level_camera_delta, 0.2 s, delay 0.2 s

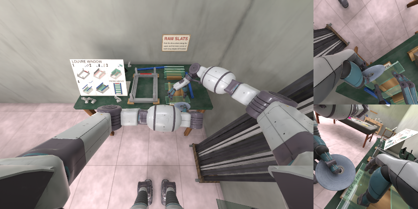R 176 677 562, 0 98 -19, -99 -2 -11, 90, tips 20 1 153, 34 111 155, 9 110 152. L 214 665 449, 11 22 97, -5 -97 23, 0, tips 22 -46 153, 37 -61 154, 9 -61 151. Base. Head 0 54. Camera 726, 0 81 58, 100 0 0

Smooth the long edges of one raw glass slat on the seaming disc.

R503525494496500502496t501505501i500499500m499501502 L477502503500500500500t500468487i492516493m499506498 B500500500
